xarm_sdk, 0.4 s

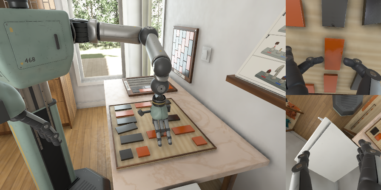R 469 -291 290, 0 0 -100, 0 100 0, 126, tips 0 -75 145, 23 74 147, 0 74 147, -23 74 147. L 533 216 30, 0 0 -100, -68 73 0, 47, tips 0 34 129, 23 -102 129, 0 -31 131, -23 -101 130. Base. Camera 782 -355 520, -45 78 -44, 87 50 0
right.set_servo_cartesian([469.0, -290.9, 289.7, 180.0, -0.1, 180.0])
right.set_gripper_position(850)
right.move_thumb(0.0, -75.3, 145.1)
right.move_index(23.0, 73.6, 146.7)
right.move_middle(0.0, 73.6, 146.7)
right.move_ring(-23.0, 73.6, 146.7)
left.set_servo_cartesian([532.9, 215.9, 30.2, -179.9, 0.0, -137.0])
left.set_gripper_position(318)
left.move_thumb(0.0, 33.6, 129.3)
left.move_index(23.0, -102.5, 129.2)
left.move_middle(0.0, -31.3, 130.7)
left.move_ring(-23.0, -101.3, 130.4)
base.move(0.0, 0.0, 0.0)

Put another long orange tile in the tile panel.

right.set_servo_cartesian([469.0, -291.1, 289.6, 180.0, 0.0, 180.0])
left.set_servo_cartesian([533.0, 218.1, 29.0, -179.9, 0.0, -137.0])
left.set_gripper_position(317)
left.move_thumb(0.0, 34.2, 129.5)
left.move_index(23.0, -102.5, 129.1)
left.move_middle(0.0, -31.2, 130.8)
left.move_ring(-23.0, -103.2, 129.4)
base.move(0.1, -0.1, 0.0)
